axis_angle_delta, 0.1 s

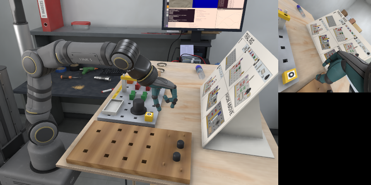R 517 19 88, 10 0 -99, 88 46 9, 18, tips 13 18 105, 13 61 105, 5 37 62. Base. Camera 576 -591 438, -21 87 -44, 97 23 -1

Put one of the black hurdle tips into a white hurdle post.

position: 2.9 -4.6 -0.7; rotation: 0.06 0.05 -1.00 12.5; gripper: 1.9; thumb: 0.0 -0.1 0.0; index: 0.0 0.1 0.0; middle: 0.0 0.0 0.1
